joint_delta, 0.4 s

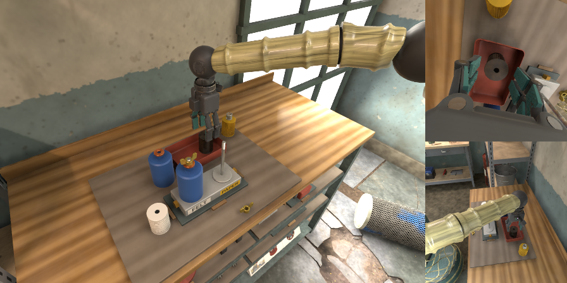R joints 120 13 59 77 -54 -76 -54, 838 68 108, -1 0 -100, -97 -26 1, 69. Torso joints 470. Camera 247 270 593, 71 -27 -65, -35 -94 1

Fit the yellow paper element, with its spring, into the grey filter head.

R498529496464496473446503
